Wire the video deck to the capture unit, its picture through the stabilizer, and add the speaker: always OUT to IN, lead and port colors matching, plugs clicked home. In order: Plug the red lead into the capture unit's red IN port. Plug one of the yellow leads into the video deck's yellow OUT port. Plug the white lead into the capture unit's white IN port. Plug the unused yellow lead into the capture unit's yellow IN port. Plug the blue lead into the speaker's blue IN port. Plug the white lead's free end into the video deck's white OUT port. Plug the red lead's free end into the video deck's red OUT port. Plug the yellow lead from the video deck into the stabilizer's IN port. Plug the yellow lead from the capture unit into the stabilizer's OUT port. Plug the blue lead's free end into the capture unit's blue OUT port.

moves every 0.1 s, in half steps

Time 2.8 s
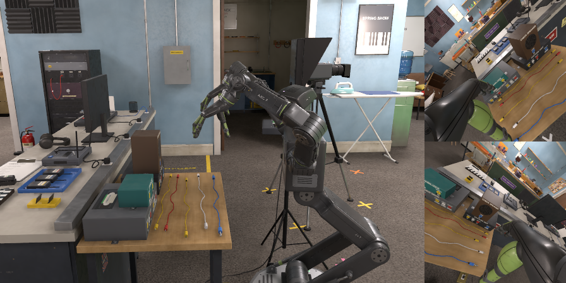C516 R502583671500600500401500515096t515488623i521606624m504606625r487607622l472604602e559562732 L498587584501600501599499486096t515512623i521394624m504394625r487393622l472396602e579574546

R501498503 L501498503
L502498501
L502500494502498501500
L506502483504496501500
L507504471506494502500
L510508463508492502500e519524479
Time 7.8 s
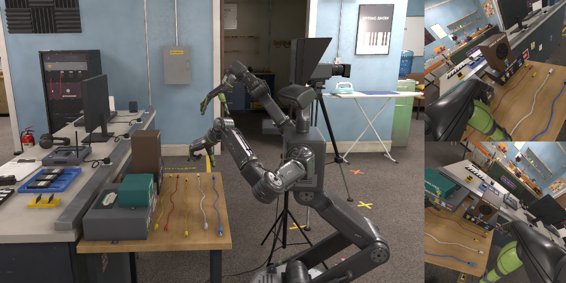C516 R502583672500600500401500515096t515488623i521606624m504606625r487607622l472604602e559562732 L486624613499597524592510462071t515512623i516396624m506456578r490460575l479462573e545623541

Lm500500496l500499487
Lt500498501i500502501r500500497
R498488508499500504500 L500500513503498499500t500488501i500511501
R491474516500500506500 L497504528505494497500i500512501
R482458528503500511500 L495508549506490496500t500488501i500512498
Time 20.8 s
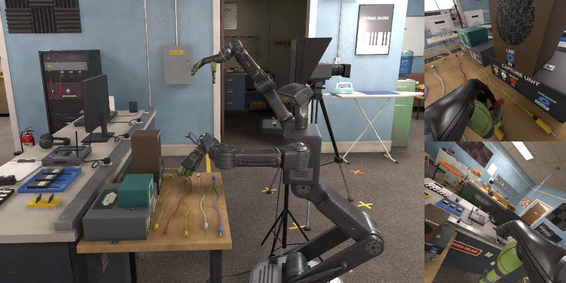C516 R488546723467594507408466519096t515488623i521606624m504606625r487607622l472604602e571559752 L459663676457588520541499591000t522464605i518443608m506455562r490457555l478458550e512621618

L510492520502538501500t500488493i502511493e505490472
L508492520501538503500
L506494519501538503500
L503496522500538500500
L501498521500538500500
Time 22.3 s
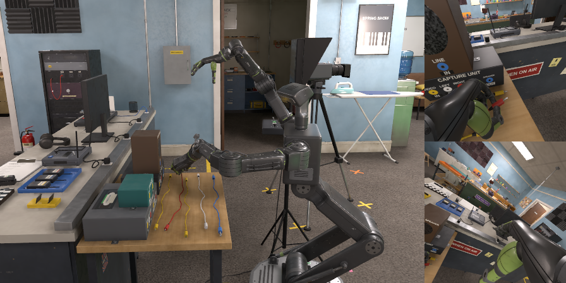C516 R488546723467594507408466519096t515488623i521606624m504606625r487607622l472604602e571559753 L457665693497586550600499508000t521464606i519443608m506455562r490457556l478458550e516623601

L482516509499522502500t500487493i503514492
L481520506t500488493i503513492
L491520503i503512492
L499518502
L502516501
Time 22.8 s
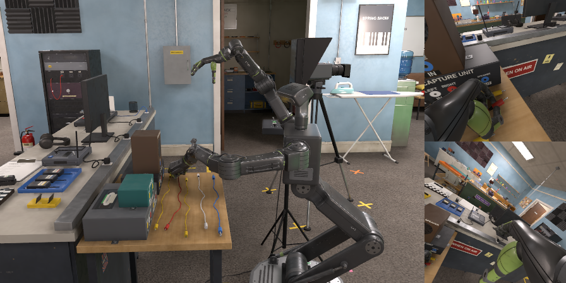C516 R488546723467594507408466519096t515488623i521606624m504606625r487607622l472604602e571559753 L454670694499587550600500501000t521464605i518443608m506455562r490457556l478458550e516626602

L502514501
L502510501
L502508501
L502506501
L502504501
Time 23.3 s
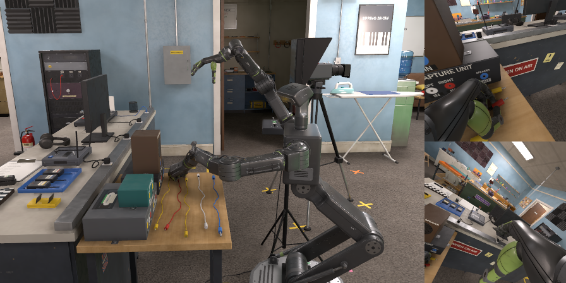C516 R488546723467594507408466519096t515488623i521606624m504606625r487607622l472604602e571559753 L454673694499587550600500501000t521464605i518443608m506455562r490457556l478458550e516628602

Lt499488494
hold
hold
Lt500492496i502509495
Lt500498499i500503499
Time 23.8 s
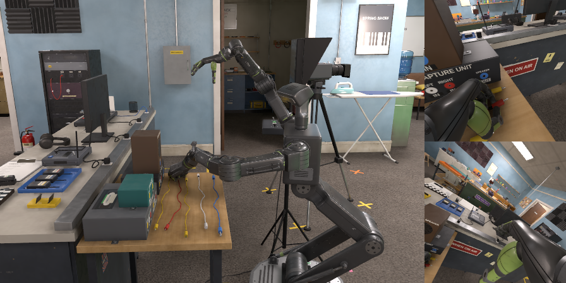C516 R488546723467594507408466519096t515488623i521606624m504606625r487607622l472604602e571559753 L454673694499587550600500501000t520464606i519443608m506455562r490457556l478458550e516628602

Lt500501500i499499500
Lt500503501i499497500
Lt500505501i499494500m500500501
Lt498508500i499492499m500501505r500500503l500501501
Lt498505500i499492500m500502507r500502506l500501504
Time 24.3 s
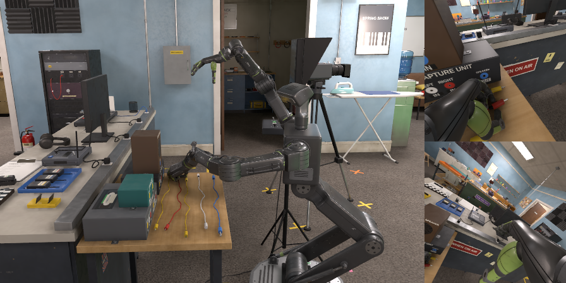C516 R488546723467594507408466519096t515488623i521606624m504606625r487607622l472604602e571559753 L454674694499587550600500501011t519472606i518435607m506456566r490457558l478458551e516628602

Lt498502500i499494500m500501507r501504505l501502507
Lm500500506r500502505l501501504
Lt499499500i500499500m500499505r500501505l501502505
Lt499495499i501505499m500500501r500499502l501501502
Lt499493498i501507498m500500497r500499498l500500498
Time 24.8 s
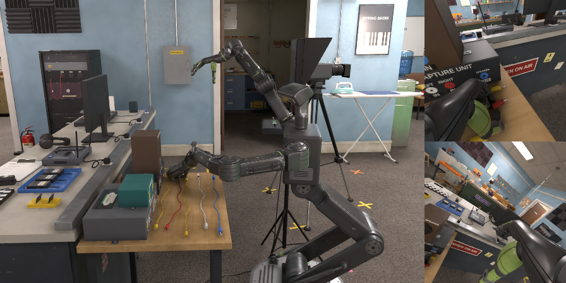C516 R488546723467594507408466519096t515488623i521606624m504606625r487607622l472604602e571559753 L454673694499587550600500501009t518470606i518434607m506457573r490460565l479461558e516628602

L502496501t500494498i501507498r500500497l501500497
L502488501t499504501i499499501m500500502r500500502l500500502
L502478501m500500502r500500502e501486498
L502470501m500500502r500500502l500500502e498478499
L502470501i500499501m500500502r500500501l500500501e500484500
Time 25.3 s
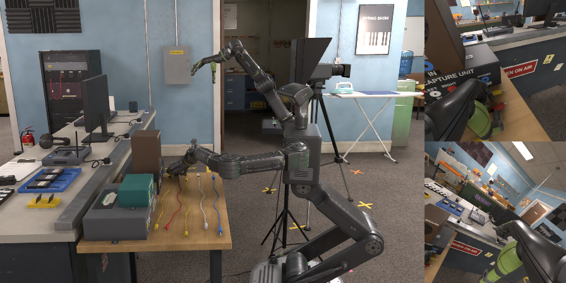C516 R488546723467594507408466519096t515488623i521606624m504606625r487607622l472604602e571559753 L454669694499587550600500501011t517472606i517435607m506457573r490460565l479461559e516626602

L504482501
hold
hold
Lt501499500i500501500
L501498503500492500500t500497499i500503499
L501496504502484501500t501489496i501510495m500500498r500500498l500500498
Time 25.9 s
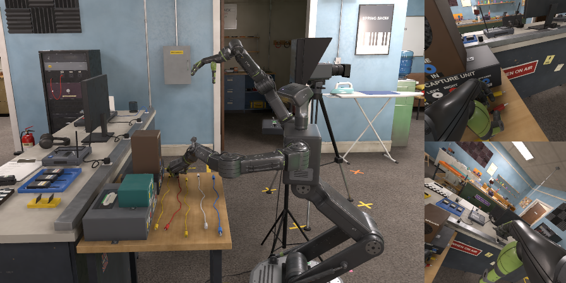C516 R488546723467594507408466519096t515488623i521606624m504606625r487607622l472604602e571559752 L454668694498587550600500504010t517471606i518435608m506457574r490460566l479461560e516625603

L503494505502480501500t501496499i501504499m500500499r499500500l501500500
L503496505500482500500t501490496i501509496m500500498r500500498l501500498
L501500503500488500500t500503501i500500501m500500501r500500501l500500501
L501502503t499505503i499495503l500500501
L502502501r500500502
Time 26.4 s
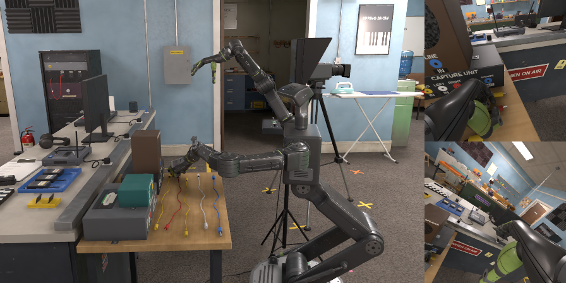C516 R488546723467594507408466519096t515488623i521606624m504606625r487607622l472604602e571559752 L454668695492586550599500516002t518466605i518441606m506457574r490460565l479461559e515625605

hold
Li500499500
hold
L502498501
L503504499498500499500
L505512497
L504518499
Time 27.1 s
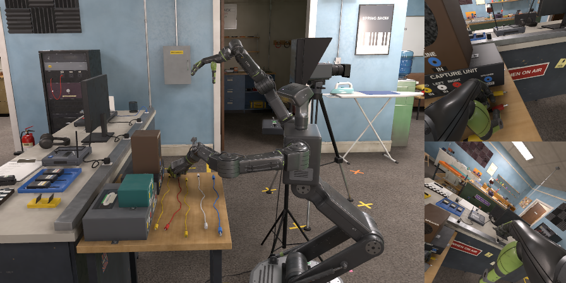C516 R488546723467594507408466519096t515488623i521606624m504606625r487607622l472604602e571559752 L454670695492587549599500516007t517469607i518437608m506457574r490460566l479461560e515626605

L503518499
L502514501
L502512501
L502506501
hold
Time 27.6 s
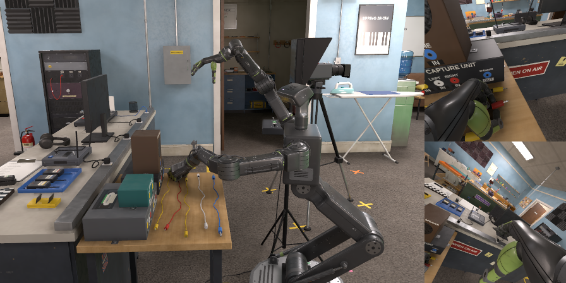C516 R488546723467594507408466519096t515488623i521606624m504606625r487607622l472604602e571559752 L454673695492587550599500516006t518468606i518437608m506457574r490460566l479461560e515628605

hold
hold
Lt500495500i500505500
hold
Li501505500
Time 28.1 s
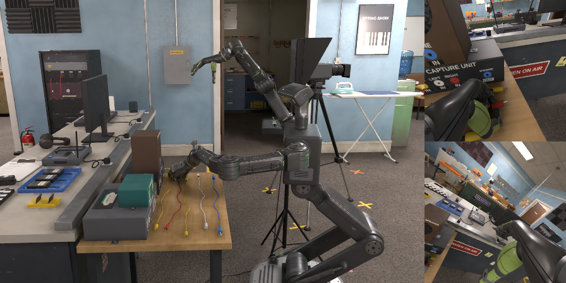C516 R488546723467594507408466519096t515488623i521606624m504606625r487607622l472604602e571559752 L454673695492587549599500516002t518465606i518440608m506457574r490460566l479461560e515628605

Lt500497498i501504498
Lt501486491i503515491m500500498r500500497l500500498
Lt503476483i505523483m500500497l501500497
L502498501t503475482i505524482m500500497r500500497
L502492501m500500497r500500497l501499497
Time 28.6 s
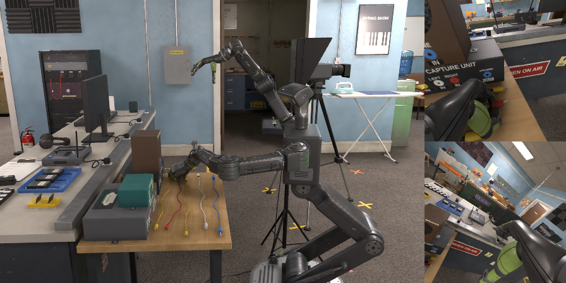C516 R488546723467594507408466519096t515488623i521606624m504606625r487607622l472604602e571559752 L454674695492587549599500516000t518463605i519442607m506457571r490460563l479461557e515628605

L503484499500498500500t504474481i506525480m500500497r500500497
L507472498500488500500t504476482i506524481m500500497r500500497l500500498e496478505
L513466498500478500500t503480486i505521485m500500497r500500497l500500498
L518468497498472499500t502484489i504518488m500500497l500500498
L516470490498466499500t501488493i503514492m500500497r500499497l500499498
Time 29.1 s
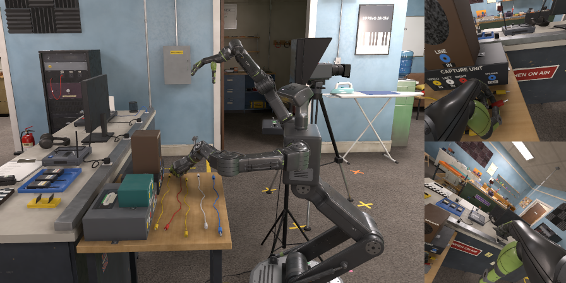C516 R488546723467594507408466519096t515488623i521606624m504606625r487607622l472604602e571559752 L456668694486587547595499530000t518463605i518442608m507457566r490460559l479460553e515624606

L513470485500464500500t501489494i503513493m500500497l500499498
L514474483500464500500t501487492i503514492m500499498
L511478478499464497500t502484490i504517490r499499499l500499499
L510480476499464497500t501487492i503514492m500499499l500499499
L509482473498464499500m500499499r500499499e496486518
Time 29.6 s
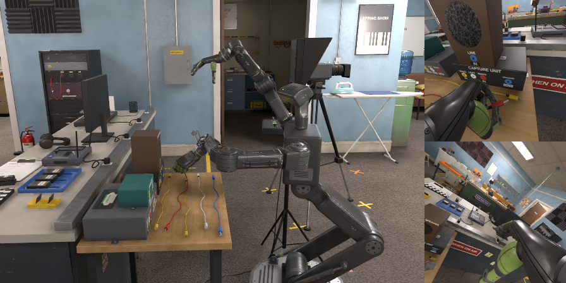C516 R488546723467594507408466519096t515488623i521606624m504606625r487607622l472604602e571559752 L458661688471587539580499561000t518463606i518442608m507456563r490458556l478458551e514621611

L505486470498462499500t501488493i503513492r500498499e497488516
L502490469498462499500e497492516
L499496470499464497500e496498518
Re499504496 L497498472499464497500e498498520
L494500473498464499500e497500522
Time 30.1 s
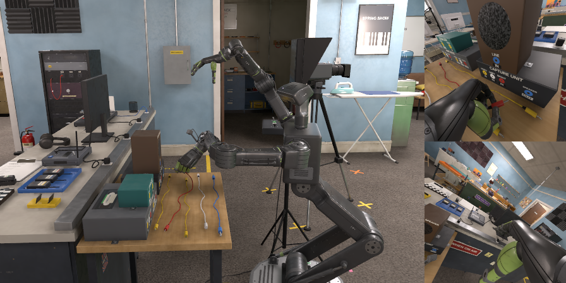C516 R488546723467594507408466519096t515488623i521606624m504606625r487607622l472604602e571559753 L458660680462588528557499582000t518464606i518442608m507455562r490457555l478458551e513619615

L490502472498464499500e496504524
L486504472500462500500e496506526
L482508477498462499500e495510534
Re499504497 L478510482498464499500e495508541
L477512486498464499500e498506546
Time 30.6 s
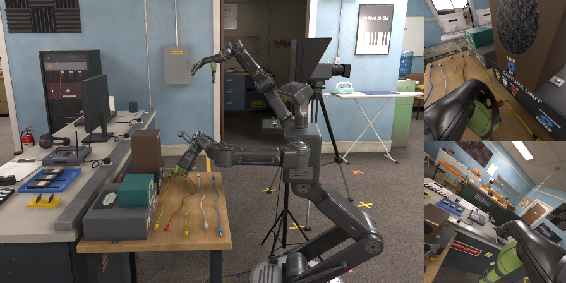C516 R488546723466594507408466519096t515488623i521606624m504606625r487607622l472604602e571559753 L452662672455589510522500598000t518464606i518442608m507455562r490457555l478458551e512620624

L476512490498466499500
L475508494500470500500
L478512495500478500500
L488506498500488500500
L496500499
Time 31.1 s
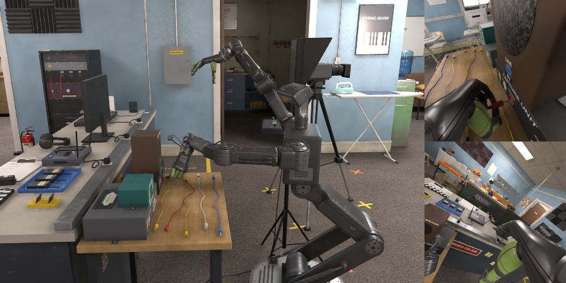C516 R488546723467594507408466519096t515488623i521606624m504606625r487607622l472604602e571559752 L446665670455589499498500600000t518464606i518442608m507455562r490457555l478458551e512623635

hold
hold
hold
L497498497501500498500
L491498495499498496500
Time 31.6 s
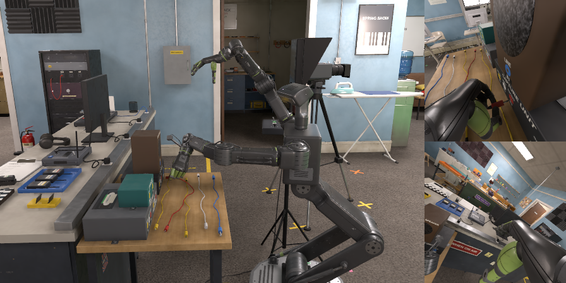C516 R488546723467594507408466519096t515488623i521606624m504606625r487607622l472604602e571559752 L446665670455589499498500600000t518464606i518442608m507455562r490457555l478458551e512622635

L490496497
L492496499
L494498500
L496498499
L498498499
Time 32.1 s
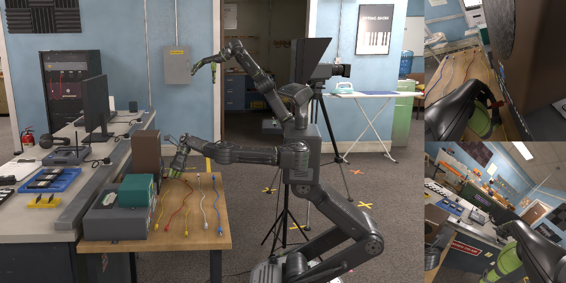C516 R488546723467594507408466519096t515488623i521606624m504606625r487607622l472604602e571559752 L443665669456590498497500600000t517464606i518442608m507455562r490457555l478458551e512622638

L498498499t502487492i503514492
L498498499t502484490i503516490
L498498499t503481488i504519488
Lt504479485i505521485
Lt504476483i505523482
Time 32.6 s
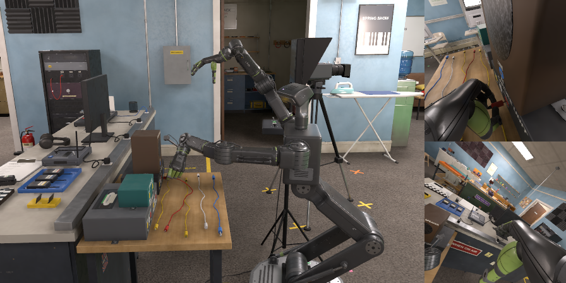C516 R488546723466594507408466519096t515488623i521606624m504606625r487607622l472604602e571559752 L443665670456590498497500600000t517463605i518442608m507455562r490457555l478458551e512622638

Lt504474481i506525480
hold
L499498497
L494498500499500508500
L487498500499500515500
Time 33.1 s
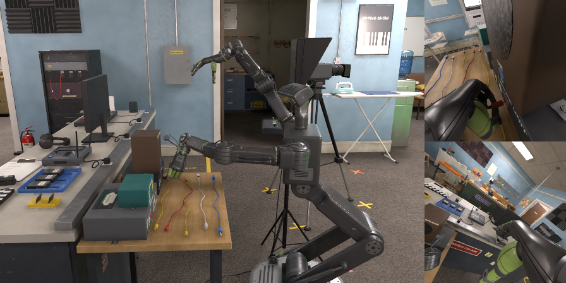C516 R488546723467594507408466519096t515488623i521606624m504606625r487607622l472604602e571559752 L442665670454589498497501600000t517463605i518442608m507455562r490457555l478458551e512623638

L485498501500502513500
L483496501501502509500
L481496500
L481496500
L484496499499500502500
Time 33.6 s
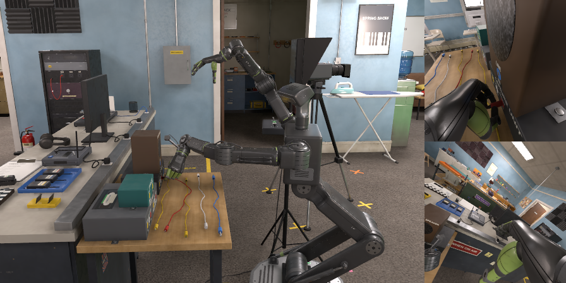C516 R488546723466594507408466519096t515488623i521606624m504606625r487607622l472604602e571559752 L440665670449586498497500600000t516462605i518441608m507455562r490457555l478458551e512623639

hold
hold
L494498498
L501498498
L505498497
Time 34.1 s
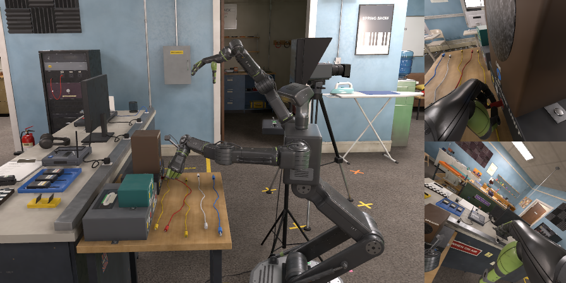C516 R488546723466594507408466519096t515488623i521606624m504606625r487607622l472604602e571559752 L440665670448586498497501600000t515462605i518441608m507455562r490457555l478458551e512623638

hold
L504496499
hold
Lt505479485i506523483
Lt504482488i505520486m500499498r500499499l500499499
Lt503486491i504516490r500499498
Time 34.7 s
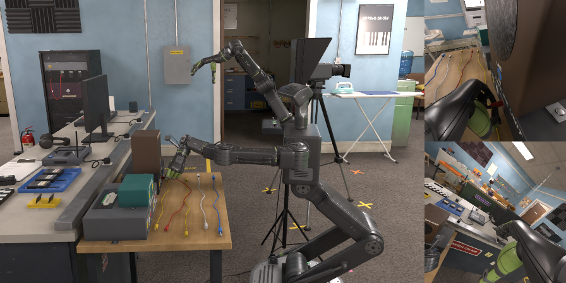C516 R488546723467594507408466519096t515488623i521606624m504606625r487607622l472604602e571559752 L440665670449586498497501600000t517463605i518441608m507455562r490456555l478458550e512623637

Lt502489493i503513492r500500499
Lm500500501
L503496499
Lr500500501l501501501
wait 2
Lt501494497i501507497
Lt500499500i500501500r500500499l500499499
Lt500502500i500498500
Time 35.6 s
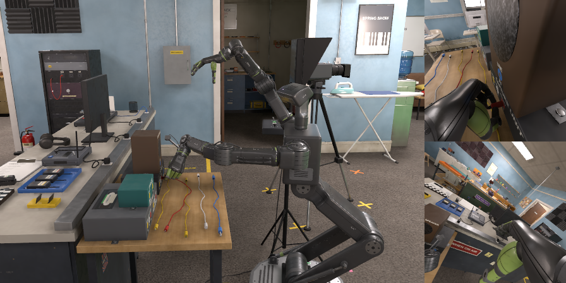C516 R488546723467594507408466519096t515488623i521606624m504606625r487607622l472604602e571559752 L440665669448586498497501600001t517464606i518441608m506454562r490457555l478458550e512623637

Lt500504500i500496499
Lt500511500i499490499m500501503r500501502l500502502
Lt500513502i499488500m500501506r500502504l500502503
Lt500509502i499492500r500502507l500502504
Lt500503500m500500506r500501504l501502506
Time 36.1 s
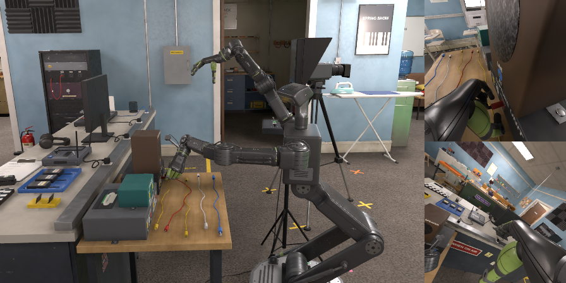C516 R488546723467594507408466519096t515488623i521606624m504606625r487607622l472604602e571559752 L440665669448586498497501600021t517477607i517429608m506455567r490459559l478459553e512623637

Lm500500505
Lm500501505r500500502l500500503
L504490499m500501504l500500502
L506478500r500500502
L518470502500502500500r500500502l501500502
